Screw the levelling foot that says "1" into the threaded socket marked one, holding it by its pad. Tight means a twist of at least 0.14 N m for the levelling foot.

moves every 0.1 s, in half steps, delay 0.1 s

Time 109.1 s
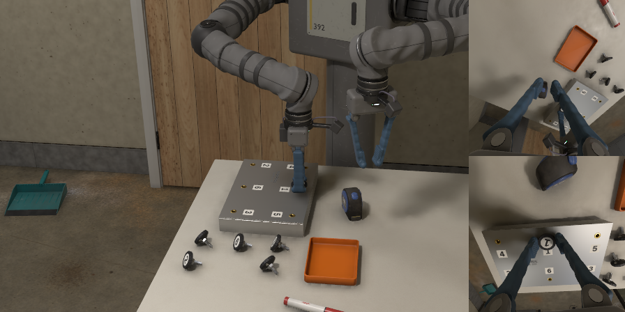C527 R529734660500600499477500403038e477659725 L564699618500600500401500486018e643630644

R500502500500642500500
R500502500500604500500
R500500500500560500500
hold
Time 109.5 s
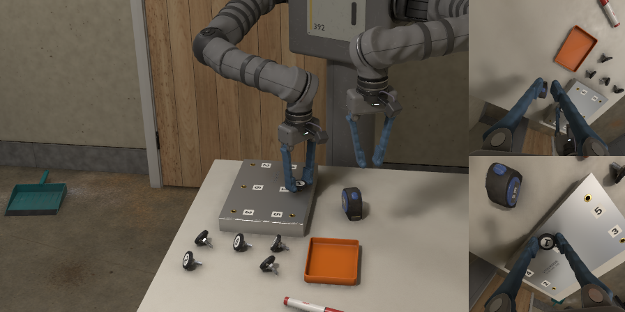C527 R529734660500600499419500441038e478665726 L564699618500600500401500486018e643630644

hold
hold
hold
R498500501500490500511
R498500501500474500500
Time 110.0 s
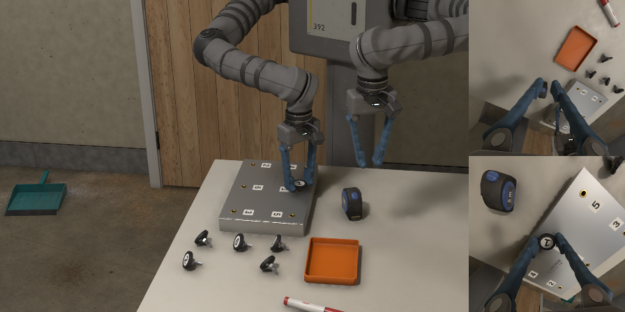C527 R529734660500600500416500446038e478666726 L564699618500600500401500486018e643630644

R498500501500436500500
R500500500500398500500
R500500500500370500500
R500500500500356500500
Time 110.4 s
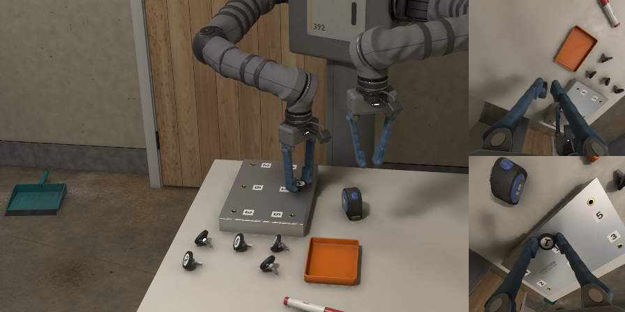C527 R529734660500600500434500425047e478663726 L564699618500600500401500486018e643630644

R500500500500352500500
R500500500499350498500
R500500500499350498500
R500500500500350500500
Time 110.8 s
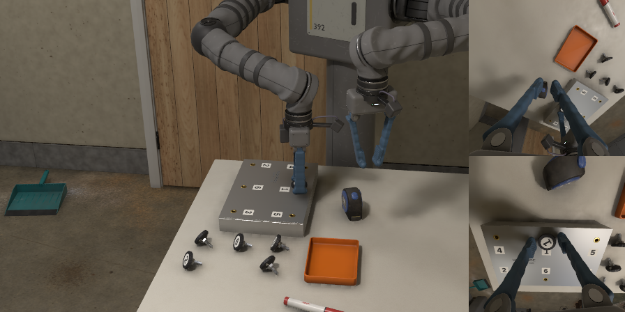C527 R529734660500600500508500400049e477657725 L564699618500600500401500486018e643630644

R500498500500350500500
R500498500500350500500e506474494
R500500500500350500500
R500500500500350500500
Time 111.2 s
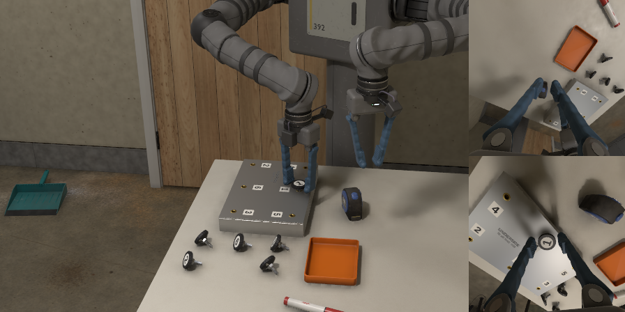C527 R529734660500600500572500430049e478652724 L564699618500600500401500486018e643630644

R500500500500350500500
R500500500500350500500
R500500500500350500500
R500500500500350500500
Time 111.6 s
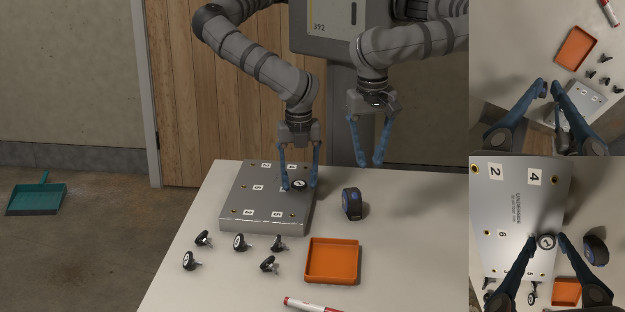C527 R529734660500600500599500516049e479647723 L564699618500600500401500486018e643630644

R500498500500350500500
R500500500502348499500
R500500500502348499500
R499500498500350500500
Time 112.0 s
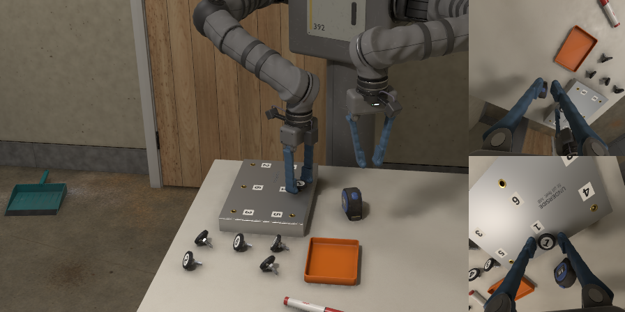C527 R529734660500600500563500577049e480643722 L564699618500600500401500486018e643630644

R500500500500350500500
R500498500500350500500
R500500500500350500500
R500500500500350500500e502492499
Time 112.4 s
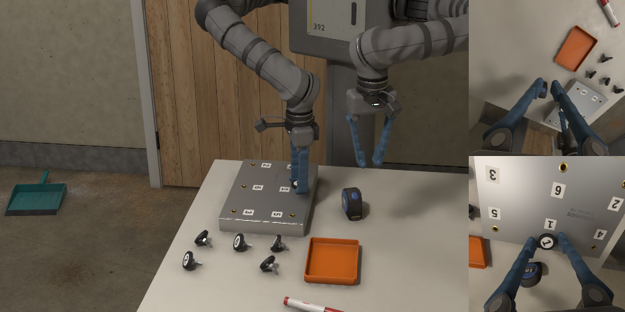C527 R529734660499600500475500597049e481640722 L564699618500600500401500486018e643630644

R500500500500350500500
R500500500500356500500
R499500498500396500500
R500500500500440500500
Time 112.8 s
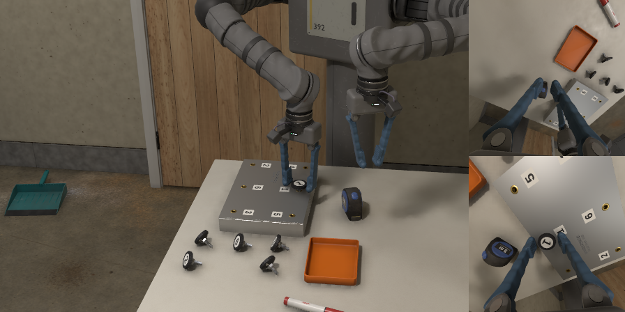C527 R529734660499600499412500548049e482638722 L564699618500600500401500486018e643630644

hold
hold
hold
hold
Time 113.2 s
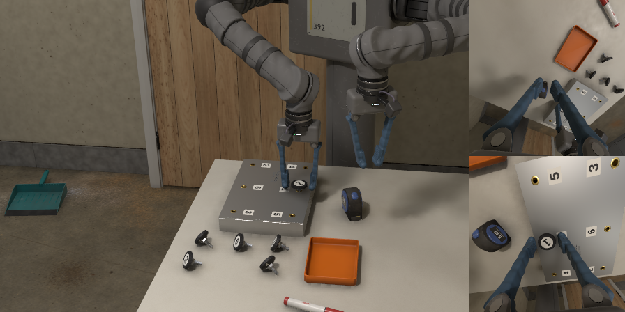C527 R529734660500600499403500523049e482637722 L564699618500600500401500486018e643630644

R500500500500510500482
R500500500500526500500
R500500500500564500500
R500500500500602500500
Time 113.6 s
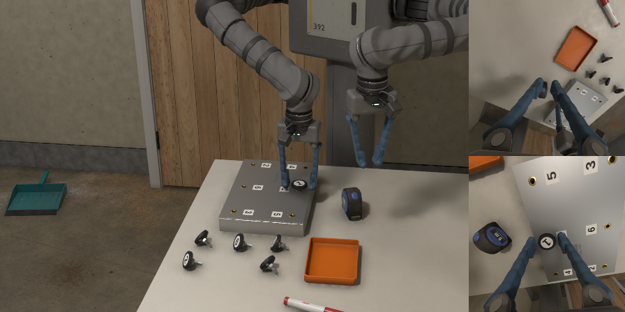C527 R529734660500600499405500531049e482638722 L564699618500600500401500486018e643630644

R500500500500630500500
R500500500500642500500
R497500499500648500500
R499500498500650500500
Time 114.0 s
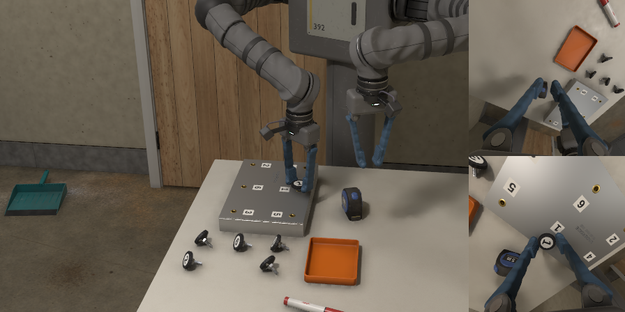C527 R529734660499600500446500584039e482639722 L564699618500600500401500486018e643630644

R498500501500650500500
R500500500500650500500
R498500501500650500490e491526505
R498500501500652500500
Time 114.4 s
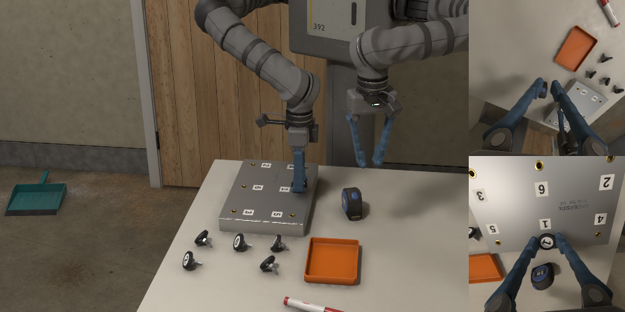C527 R529734660499600500525500597038e481641722 L564699618500600500401500486018e643630644

R498500501500652500500
R498500501500650500500
R498500501500650500500
R498500501500650500500
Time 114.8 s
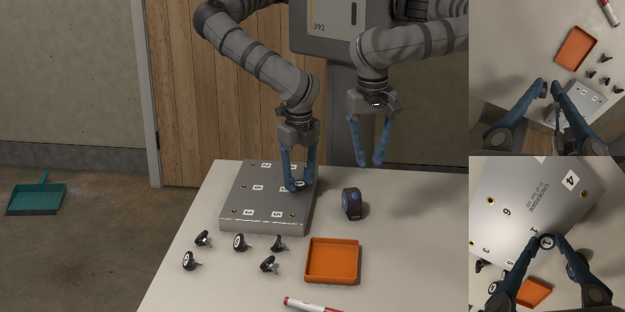C527 R529734660500600501588500547038e480645723 L564699618500600500401500486018e643630644

R498500501500652500500
R498500501500652500500
R498500501500650500500
R498500501500650500500
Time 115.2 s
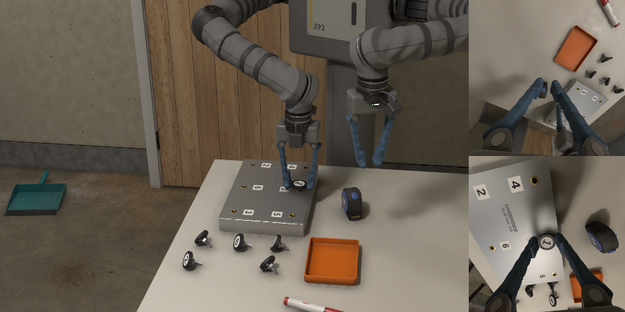C527 R529734660500600500594500466038e479649723 L564699618500600500401500486018e643630644

R498500501500650500500e493536509
R500500500500652500500e495540508
R500500500500652500500
R500500500500652500500
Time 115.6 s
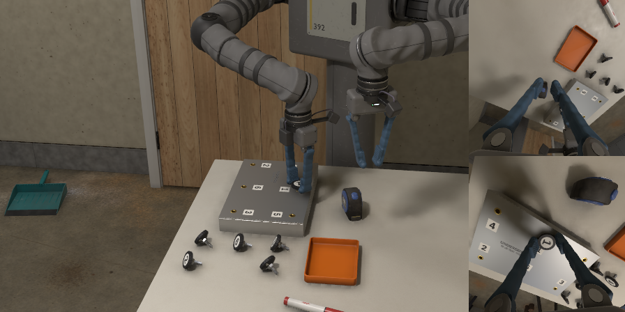C527 R529734660500600500538500408038e478654725 L564699618500600500401500486018e643630644

R500500500500650500500
R500500500500650500500
R500500500500650500500
R500500500500644500500
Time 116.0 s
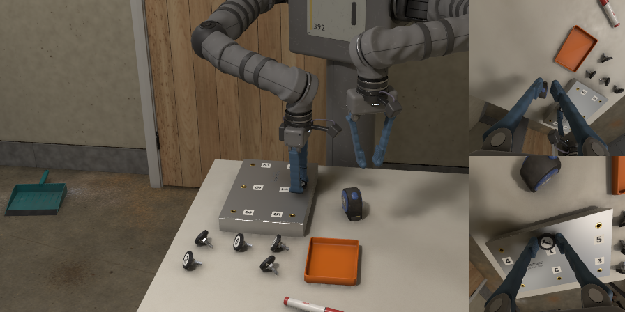C527 R529734660500600499458499409038e478660726 L564699618500600500401500486018e643630644

R500500500499604498500
R500500500499560498500
hold
hold
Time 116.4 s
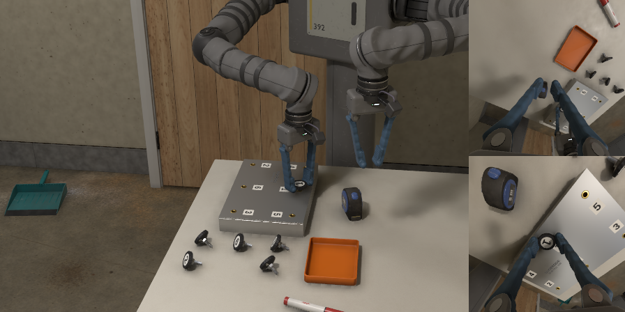C527 R529734660500600499418500443038e478665726 L564699618500600500401500486018e643630644

hold
hold
R500500500500490500511
R500500500500476500500
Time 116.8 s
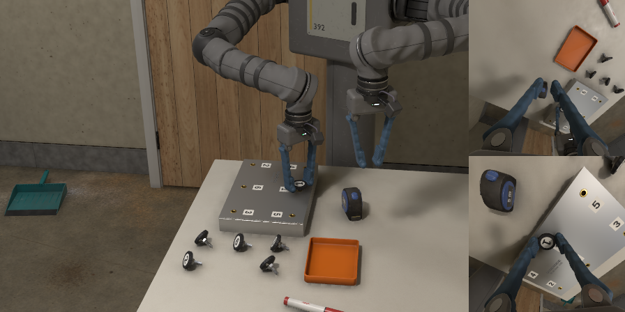C527 R529734660500600499416500446038e478665727 L564699618500600500401500486018e643630644

R500500500500440500500
R500500500500404500500
R500500500500378500500
R500500500500366500500
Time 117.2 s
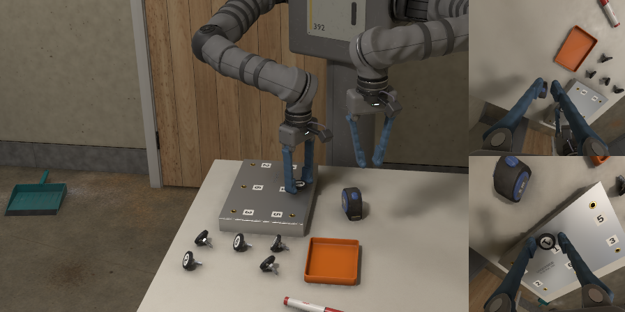C527 R529734660500600499439499421049e478663726 L564699618500600500401500486018e643630644

R500500500500362500500
R500500500500360500500
R500500500500360500500
R500500500500360500500
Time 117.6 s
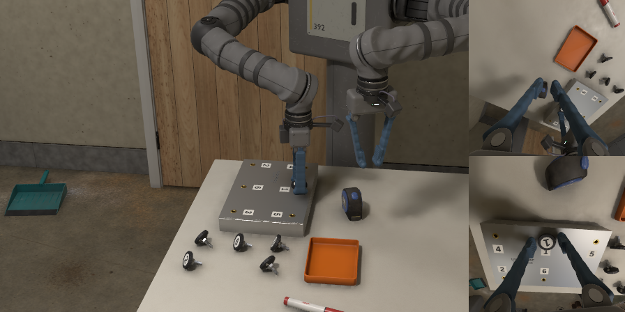C527 R529735660500600500511500401049e477657725 L564699618500600500401500486018e643630644

R500500500500360500500e502476496
R500500500500360500500
R500500500502360499500
R500500500502360499500
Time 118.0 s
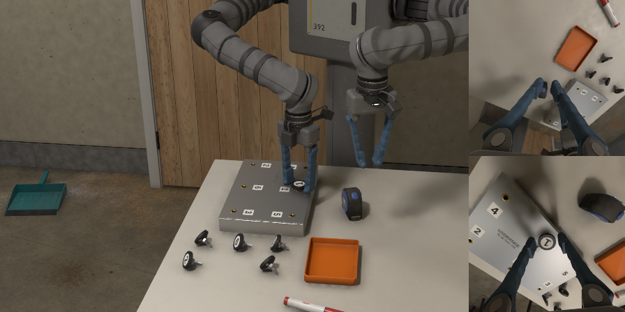C527 R529735660500600500577500436049e478653724 L564699618500600500401500486018e643630644

R500498500500360500500
R500500500500360500500
R500498500499360498500
R500500500500360500500
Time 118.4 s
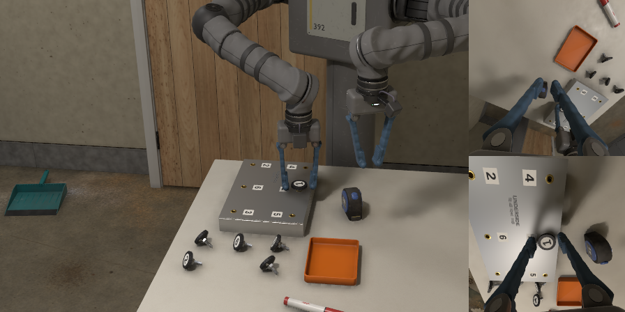C527 R529734660500600501600500508049e479648723 L564699618500600500401500486018e643630644

R500500500500360500500
R500500500500360500500
R500500500500360500500
R500500500502360499500
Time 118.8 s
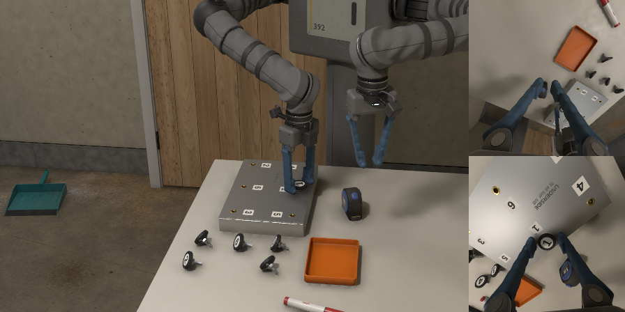C527 R529735660499600501566500575049e480644722 L564699618500600500401500486018e643630644

R500500500500360500500
R500500500500360500500
R500498500500360500500
R500500500500360500500e502490499
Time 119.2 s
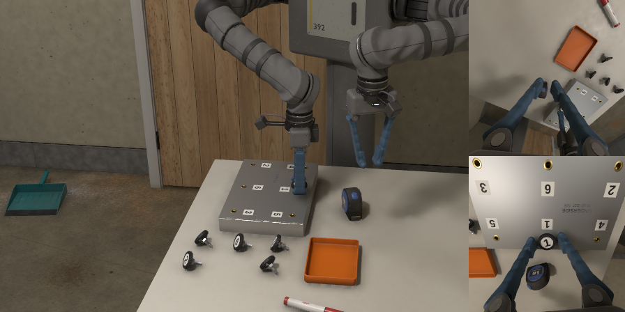C527 R529734660499600500494500600049e481641722 L564699618500600500401500486018e643630644

R500500500502360499500e502492499
R500500500502366499500
R497500499500402500500
hold
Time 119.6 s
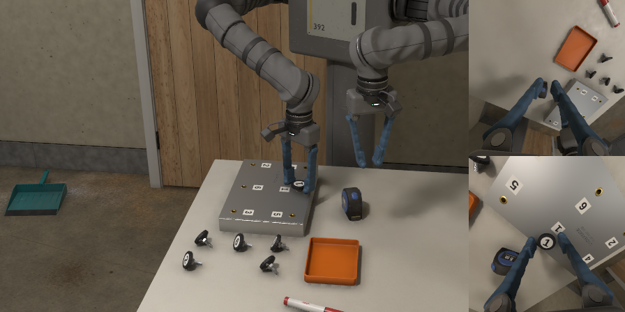C527 R529734660499600500428500569049e482639722 L564699618500600500401500486018e643630644

R500500500
hold
hold
hold
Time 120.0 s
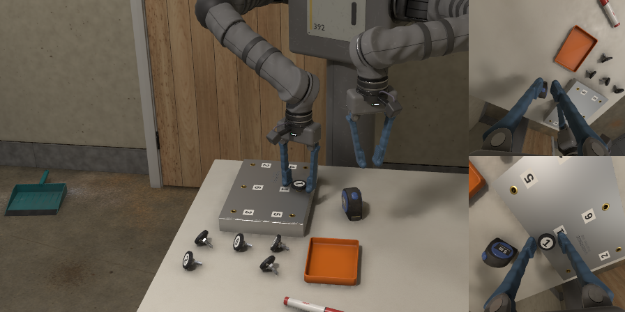C527 R529734660499600499418500557049e482638722 L564699618500600500401500486018e643630644

R500500500500510500482
R500500500500524500500
R500500500500560500500
R500500500500596500500
R500500500500624500500
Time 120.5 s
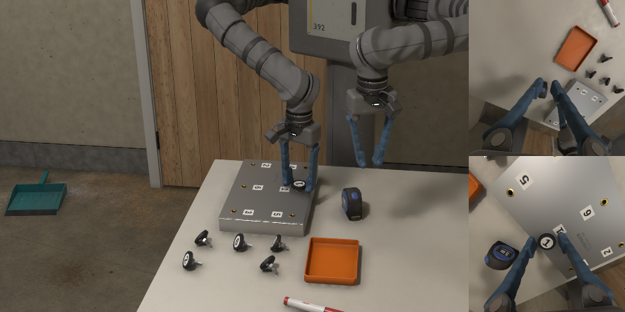C527 R529734660499600500425500566049e482639722 L564699618500600500401500486018e643630644

R500500500500636500500
R500500500500640500500
R500500500500642500500
R500500500500642500490
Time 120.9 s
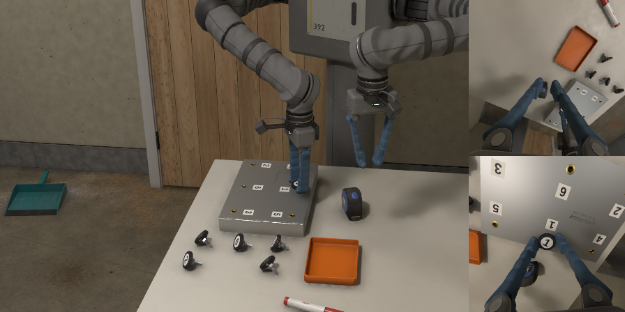C527 R529734660499600500486500599038e481640722 L564699618500600500401500486018e643630644

R500500500500644500500e491524505
R500500500500644500500
R500500500500644500500
R500500500500642500500
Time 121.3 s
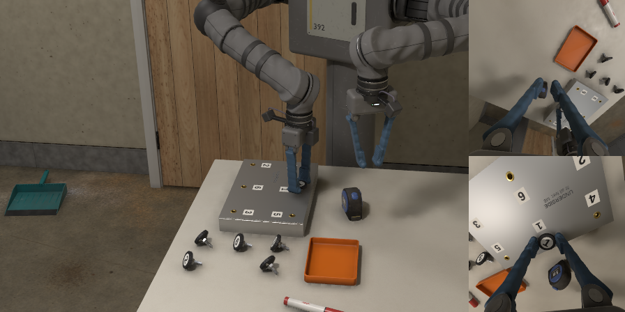C527 R529735660499600501560500580038e480644722 L564699618500600500401500486018e643630644

R500500500500642500500
R500500500500642500500
R500500500500642500500
R500500500500642500500
